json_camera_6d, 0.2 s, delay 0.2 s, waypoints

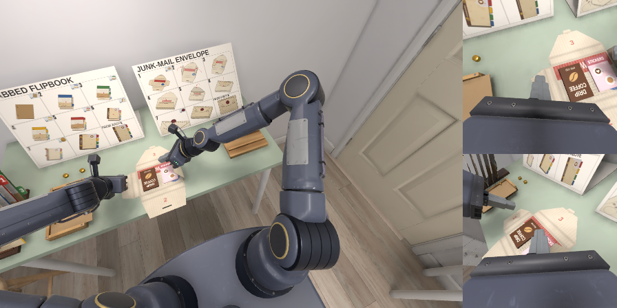R -261 20 756, -82 29 50, 17 -70 69, 0. L -407 87 731, -10 -10 99, 100 1 10, 0. Base. Camera 703, 0 -57 -82
{"right": {"position": [-0.261, 0.020, 0.756], "rotation": [-0.547, -0.650, -0.527, 0.170, -0.703, 0.691], "gripper": 0.000}, "left": {"position": [-0.407, 0.087, 0.731], "rotation": [0.020, -0.995, -0.094, 0.995, 0.011, 0.098], "gripper": 0.000}, "base": [0.000, 0.000, 0.000]}

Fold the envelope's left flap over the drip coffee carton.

{"right": {"position": [-0.275, 0.028, 0.771], "rotation": [-0.662, -0.527, -0.533, -0.079, -0.658, 0.749], "gripper": 0.000}, "left": {"position": [-0.439, 0.102, 0.739], "rotation": [-0.165, -0.973, -0.164, 0.938, -0.207, 0.278], "gripper": 0.000}, "base": [0.000, 0.000, -0.001]}
